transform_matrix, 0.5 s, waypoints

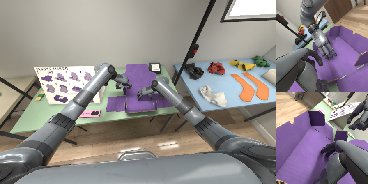R 550 -100 19, 3 -1 -100, 15 99 0, 94, tips 16 -9 123, 29 101 125, 6 102 125, -17 102 121. L 593 68 116, 6 1 -100, -9 100 1, 24, tips 17 -18 108, 26 -74 110, 6 -44 76, -13 -40 67. Base. Head -4 52. Camera 119 -7 663, 62 -4 -79, -7 -100 0
right matrix: -0.988 0.150 0.026 0.550 0.150 0.989 -0.006 -0.100 -0.027 -0.002 -1.000 0.019; gripper: 0.094; thumb: 0.016 -0.009 0.123; index: 0.029 0.101 0.125; middle: 0.006 0.102 0.125; ring: -0.017 0.102 0.121
left matrix: -0.994 -0.094 0.056 0.593 -0.094 0.996 0.014 0.068 -0.057 0.009 -0.998 0.116; gripper: 0.024; thumb: 0.017 -0.018 0.108; index: 0.026 -0.074 0.110; middle: 0.006 -0.044 0.076; ring: -0.013 -0.040 0.067
base: 0.000 0.000 0.000
head: -0.072 0.908

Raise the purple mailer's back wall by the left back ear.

right matrix: -0.988 0.154 -0.009 0.549 0.154 0.986 -0.070 -0.101 -0.002 -0.070 -0.998 -0.001; gripper: 0.096; thumb: 0.017 -0.009 0.123; index: 0.029 0.102 0.124; middle: 0.006 0.113 0.126; ring: -0.018 0.102 0.121
left matrix: -0.994 -0.094 0.051 0.597 -0.094 0.995 0.013 0.068 -0.052 0.009 -0.999 0.113; gripper: 0.096; thumb: 0.017 0.012 0.122; index: 0.029 -0.106 0.124; middle: 0.006 -0.101 0.125; ring: -0.018 -0.100 0.123
